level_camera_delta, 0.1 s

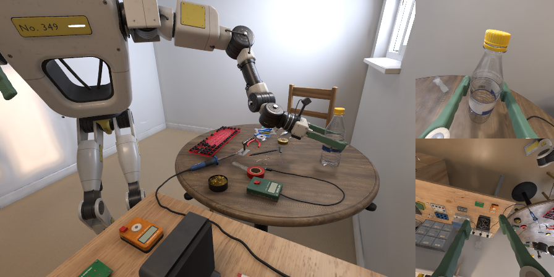R -490 42 443, 42 87 -28, 19 21 96, 70. L 446 316 660, 89 34 -30, -32 0 -95, 71. Camera 415, -3 39 92, 100 7 0

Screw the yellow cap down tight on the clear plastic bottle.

R500500500 L500500500500500500525
